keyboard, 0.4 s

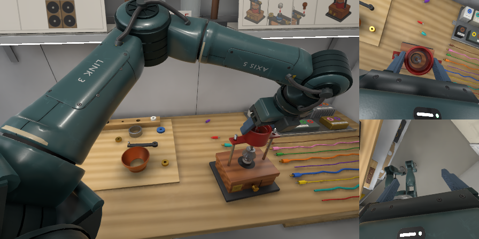R 394 178 -43, 0 100 0, 82 0 -57, 110. L 210 286 362, -11 88 46, 98 1 21, 68. Base. Head 35 35. Camera 1258, 0 58 82, 100 0 0

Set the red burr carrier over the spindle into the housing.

L> f44 x10
